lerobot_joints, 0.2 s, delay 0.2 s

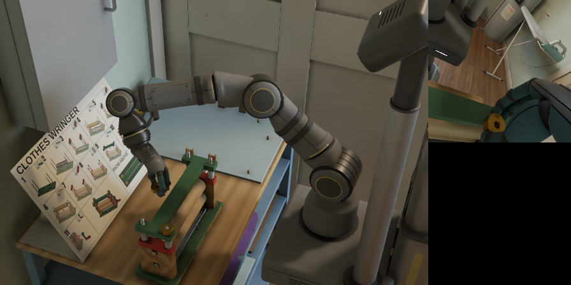R joints 4 41 36 62 9 103 -120, 438 182 219, 0 0 -100, -86 52 1, 23, tips 13 22 104, 18 56 105, 4 58 105. Torso joints 429. Base. Camera -86 1102 1249, 29 -70 -65, -93 -38 -1
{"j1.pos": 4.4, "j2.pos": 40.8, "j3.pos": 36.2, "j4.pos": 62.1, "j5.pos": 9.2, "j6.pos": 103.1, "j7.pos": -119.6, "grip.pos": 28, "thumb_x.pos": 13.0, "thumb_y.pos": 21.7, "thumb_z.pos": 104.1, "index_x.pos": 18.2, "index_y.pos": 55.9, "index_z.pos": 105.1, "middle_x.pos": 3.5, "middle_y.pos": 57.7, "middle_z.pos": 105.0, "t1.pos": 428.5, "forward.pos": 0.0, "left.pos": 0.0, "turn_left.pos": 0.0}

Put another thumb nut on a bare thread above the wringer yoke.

{"j1.pos": 4.4, "j2.pos": 40.8, "j3.pos": 36.2, "j4.pos": 62.0, "j5.pos": 9.2, "j6.pos": 103.1, "j7.pos": -119.6, "grip.pos": 9, "thumb_x.pos": 14.5, "thumb_y.pos": 37.5, "thumb_z.pos": 99.7, "index_x.pos": 17.3, "index_y.pos": 45.9, "index_z.pos": 102.1, "middle_x.pos": 4.0, "middle_y.pos": 52.4, "middle_z.pos": 103.1, "t1.pos": 428.6, "forward.pos": 0.0, "left.pos": 43.8, "turn_left.pos": 0.0}
